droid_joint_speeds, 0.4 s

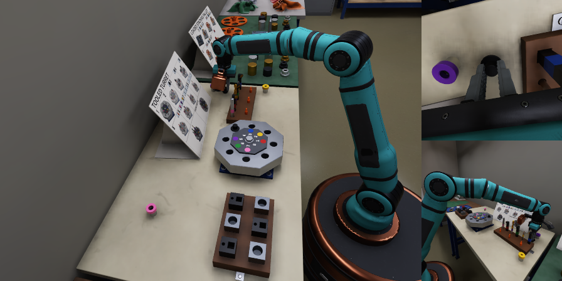R joints 32 23 83 0 74 -122, 756 -438 831, 0 0 -100, -100 0 0, 18. Camera 557 710 1573, 19 -70 -69, -98 -19 -7

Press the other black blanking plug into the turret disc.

[-0.03, -0.11, -0.16, 0.00, 0.28, -0.03, 0.91]
